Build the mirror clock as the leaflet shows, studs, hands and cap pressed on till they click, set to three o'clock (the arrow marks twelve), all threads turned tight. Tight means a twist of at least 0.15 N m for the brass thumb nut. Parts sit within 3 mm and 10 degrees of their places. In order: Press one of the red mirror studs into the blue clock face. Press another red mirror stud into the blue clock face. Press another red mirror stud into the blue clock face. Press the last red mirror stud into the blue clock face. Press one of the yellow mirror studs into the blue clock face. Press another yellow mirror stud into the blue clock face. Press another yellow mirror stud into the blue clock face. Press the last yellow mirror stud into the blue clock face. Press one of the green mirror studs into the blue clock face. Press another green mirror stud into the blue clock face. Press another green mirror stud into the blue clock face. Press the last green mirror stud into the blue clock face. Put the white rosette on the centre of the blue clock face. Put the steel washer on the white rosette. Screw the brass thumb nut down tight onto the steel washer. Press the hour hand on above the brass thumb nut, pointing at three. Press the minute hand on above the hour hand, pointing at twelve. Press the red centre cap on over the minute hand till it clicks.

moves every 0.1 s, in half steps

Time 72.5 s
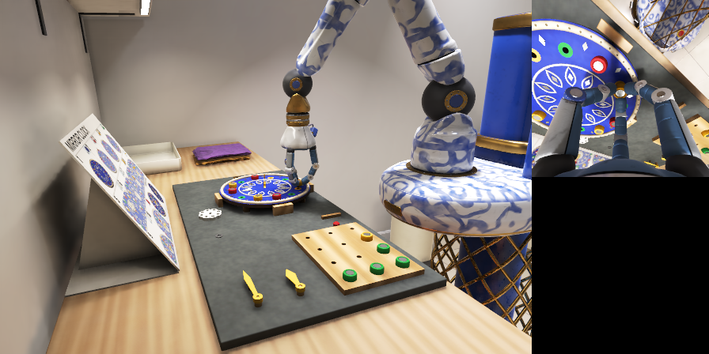C517 R519574476500600500546500411014t500485645i513507645m488508645e568446467

R500516500
R500516500e487506494
R500516500
R500518500
R500522500
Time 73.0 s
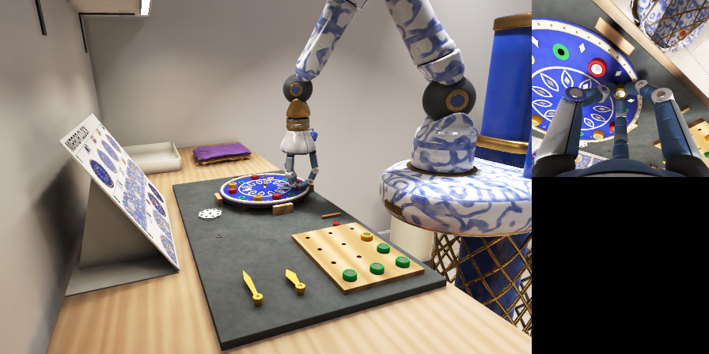C517 R519576476500600500546500411013t500485644i513507645m488508645e565448467

R502526499t500535473i458476454m541475455
hold
hold
R502512499t500528482i465480470m534479470
R502502499t500510495i486492492m514492492
R500500500t500499500i499500500m500500501
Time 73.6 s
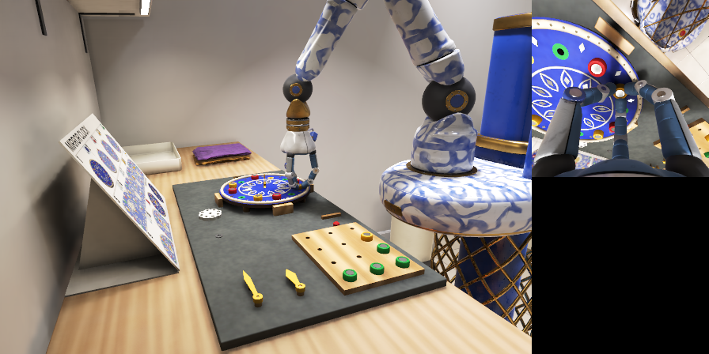C517 R519576476500600500546500411014t500484645i513507645m488508645e566448467

Ri500501500m500501500
Rt500499500i501501500m499501500
R500498500t500499499m499501499
R502484499t500497499i503502499m498501499
R504470492m498501499
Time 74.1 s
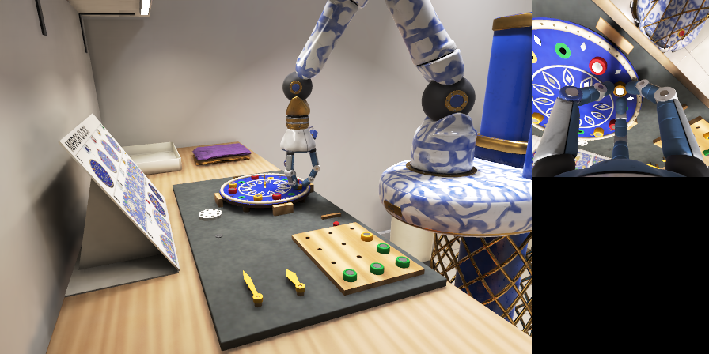C517 R519574476500600500546500411021t500481644i515509645m485510645e567447467

R513460469500502500500t500498500i503502500m497501500
R522458447500506500500t500498501i504502501m496502501
R533470423499506498500t500497502i504502502m496501502
R539484407499506498500t500497502
R540494401499506498500m498501501
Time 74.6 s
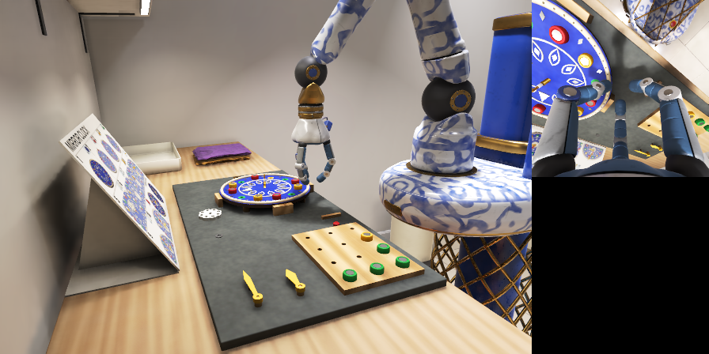C517 R526567458500600501542501409030t500477646i520512646m480512646e578442461

R541498400500506500500
R541500400497506499500t500499500
R541500400497506499500m499500500
R541500400499506498500
R543500399499506498500
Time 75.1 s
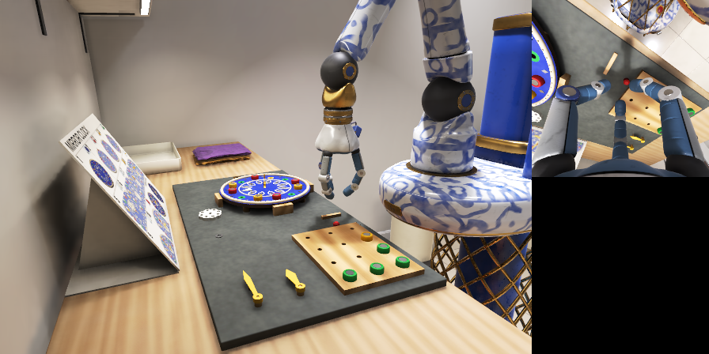C517 R537566432500600501536501407032t500476646i520512646m479512647e584441454

R541504400497506499500
R541508403497506499500
R536518413497506499500
R529528428499506498500
R517534457499506498500
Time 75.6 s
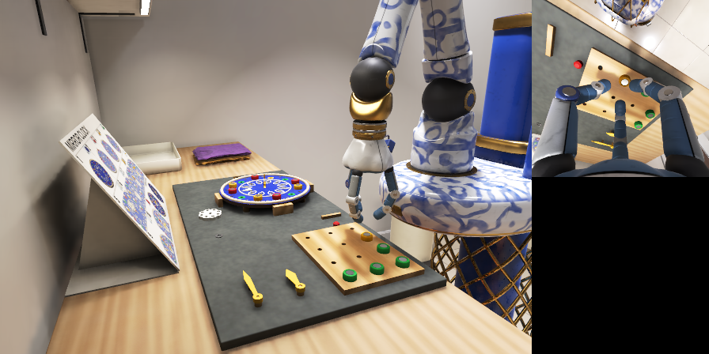C517 R547571410500600501531501405032t500476646i520512646m479512647e582443445

R505530482497506499500
R501518497
hold
hold
hold
R500510500
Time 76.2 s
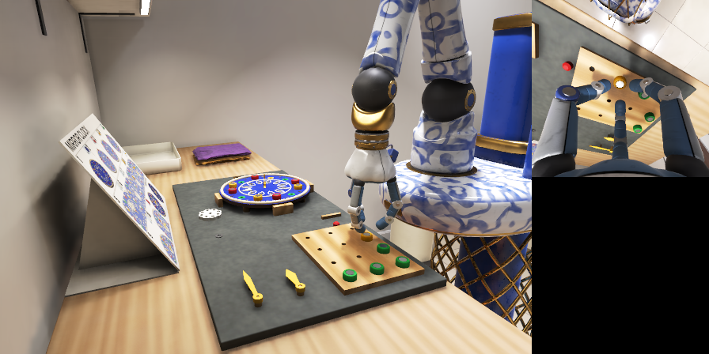C517 R547574409500600500529500404032t500476646i520512646m479512647e579444442

R500520500
R500524500
R501522502t500502500i498499500m502499500
R500516500t500504500i496498500m504498500
R500512500m504498500
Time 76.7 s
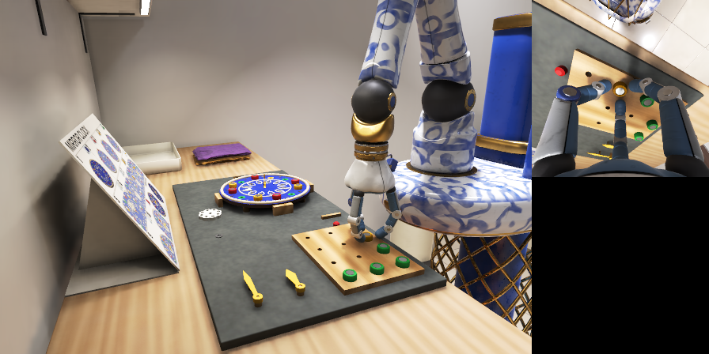C517 R547580409500600500529500404029t500477646i519511646m480511647e575447439

Rt500504500i496498500m504498500
Rt500504500i496498500m504497500
Rt500504500i496498500m504498500
Rt500504500i496498500m504498500
Rt500499500i501500500m505497500
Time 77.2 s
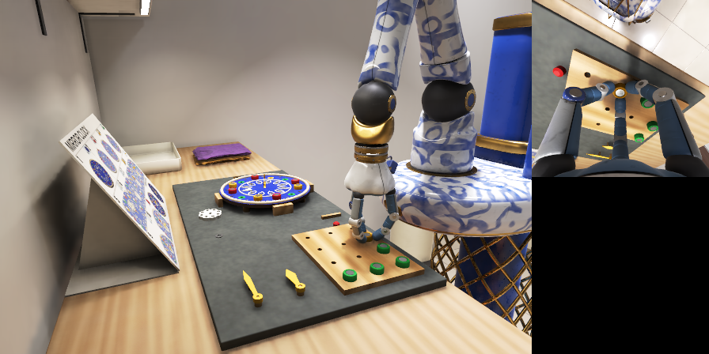C517 R547580409500600500529500404019t500482647i515509647m485509647e575447438

R501500502i501500500m503498500
R501488502t500507497i491494495m509494495
R499472503t500515493i481489489m518489488
R496446508t500518492i478488487m520489487
R491428518t500514493i483491490m515491490
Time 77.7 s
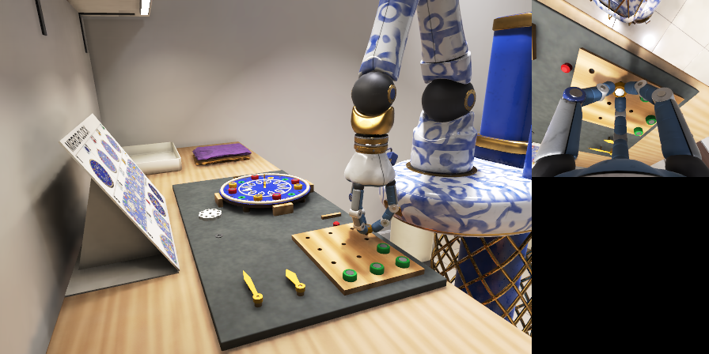C517 R547574410500600500529500404015t500483646i514508646m488507646e579444442

R477426544t500515493i483490490m516491490
R465438569t500516492i481488488m518489488
R454462589t500518491i478487486m520488486
R450484598t500519490i477486485m521487485
R448496602
